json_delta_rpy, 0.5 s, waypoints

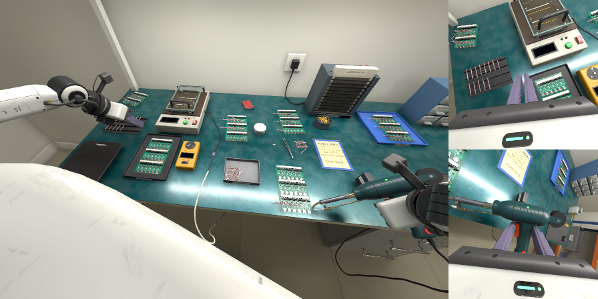R 481 -284 120, 56 -32 -76, 43 -67 60, 46. L 429 573 80, 53 9 -85, 17 -99 0, 7. Base. Head 27 50. Camera 139 35 516, 57 29 -76, 45 -89 0

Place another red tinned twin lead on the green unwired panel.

{"right": {"position": {"x": -0.2, "y": 0.2, "z": 0.9}, "rotation": {"roll": -0.1, "pitch": -0.1, "yaw": 0.0}, "grip": 0.34}, "left": {"position": {"x": -21.0, "y": 123.4, "z": -20.1}, "rotation": {"roll": 0.6, "pitch": -2.9, "yaw": 12.1}, "grip": 0.07}, "head": {"pan": -0.2, "tilt": 0.0}}
